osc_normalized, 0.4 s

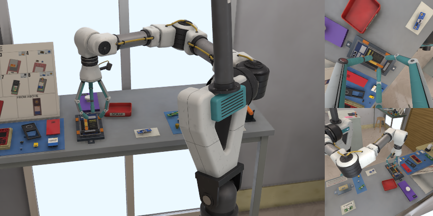R 570 41 72, 1 0 -100, -82 57 -1, 45, tips 0 -29 200, 25 15 199, -25 14 199. Base. Camera -672 978 901, 61 -64 -46, -72 -69 0

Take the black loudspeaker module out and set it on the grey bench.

[-0.156, 0.104, -0.099, 0.000, 0.000, 0.000, 0.48, 0.000, 0.000, 0.000, 0.000, 0.000, 0.000, 0.000, 0.000, 0.000, 0.000, 0.000, 0.000]
